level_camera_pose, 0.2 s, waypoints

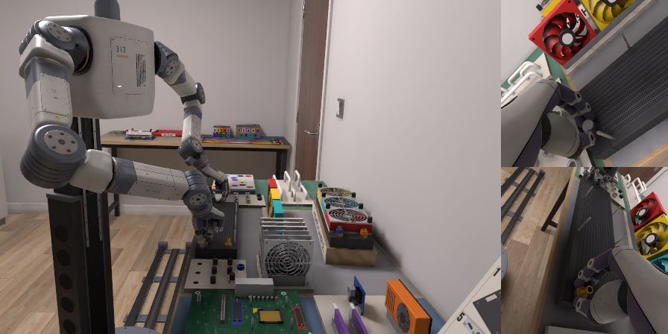R -119 455 996, 1 100 3, 23 -3 97, 11, tips 13 35 124, 24 60 125, 6 63 125, -10 40 60, -21 40 54. L -113 454 1392, 3 100 0, -100 3 7, 11, tips 16 -34 124, 24 -60 125, 6 -59 125, -10 -40 62, -21 -40 56. Base. Camera 1299, 1 22 97, 100 -3 0
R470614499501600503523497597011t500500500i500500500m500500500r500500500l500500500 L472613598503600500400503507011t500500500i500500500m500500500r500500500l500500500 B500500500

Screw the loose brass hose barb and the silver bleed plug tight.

R470614499502600503544497590000t504526488i498488495m499486493r500501497l500501498 L472613598503600500403503524000t503472488i498513495m499514493r500500498l500499498
